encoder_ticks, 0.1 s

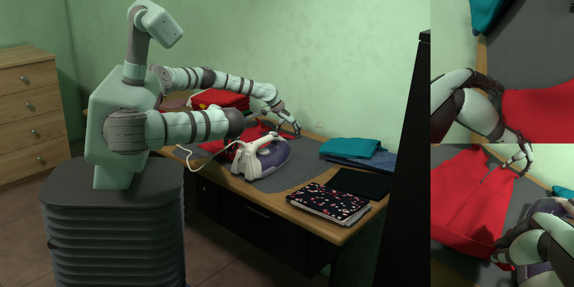R joints 103 -7 -91 77 -147 69 -103, 352 285 53, -16 14 -98, 86 50 -7, 0, tips 12 36 105, 19 44 106, 4 40 105. L joints 56 71 -56 55 110 -46 -19, 612 533 21, -1 16 -99, -96 28 6, 78, tips 13 6 105, 18 -84 105, 3 -84 105. Torso joints 182. Camera 331 -1213 788, -2 91 -42, 100 2 -1
3218,1965,1015,2928,374,2829,873,0,12,36,105,19,44,106,4,40,105,2687,2860,1411,2676,3303,1529,1836,78,13,6,105,18,-84,105,3,-84,105,182

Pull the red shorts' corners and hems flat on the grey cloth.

3218,1965,1015,2929,374,2830,873,0,20,80,74,14,12,86,4,28,96,2695,2879,1409,2696,3304,1517,1880,68,13,1,105,18,-79,105,3,-78,106,182
